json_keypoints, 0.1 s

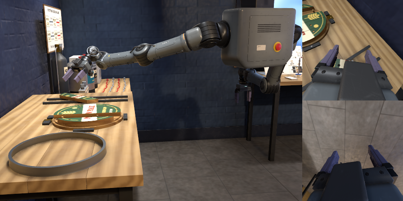R 529 -364 691, 0 0 -100, 0 -100 0, 94. L 437 845 953, -43 68 -59, 84 54 0, 84. Base. Camera -1213 1019 1208, 91 -35 -23, -36 -93 -2
{"right": {"points": [528.6, -364.3, 810.6, 528.6, -307.3, 690.6, 528.7, -421.3, 690.6]}, "left": {"points": [488.5, 763.2, 1023.4, 480.4, 873.0, 952.7, 392.6, 817.0, 952.5]}, "base": [0.0, 0.0, 0.000]}

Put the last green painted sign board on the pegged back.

{"right": {"points": [528.6, -364.4, 829.6, 528.7, -307.3, 709.6, 528.7, -421.3, 709.6]}, "left": {"points": [488.5, 763.2, 1042.4, 480.4, 873.0, 971.7, 392.6, 817.0, 971.5]}}
